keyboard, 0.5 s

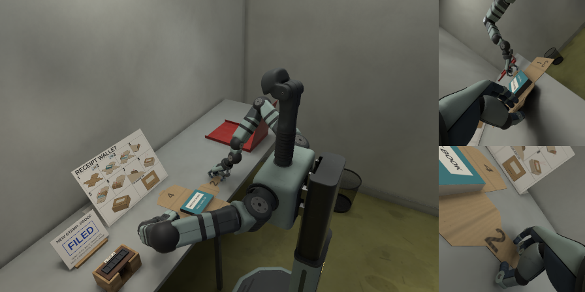R -42 1062 1257, -1 100 1, -90 -2 44, 28, tips 13 13 91, 13 69 92, 5 38 53, -8 37 47. L -217 1003 896, 16 93 34, -38 37 -85, 17, tips 13 -24 104, 18 -54 105, 3 -55 105, -10 -55 102. Base. Camera 1061, -2 56 83, 100 3 0

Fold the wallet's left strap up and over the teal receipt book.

R> x14 L> d24 r35 w51 k8 j4 x1
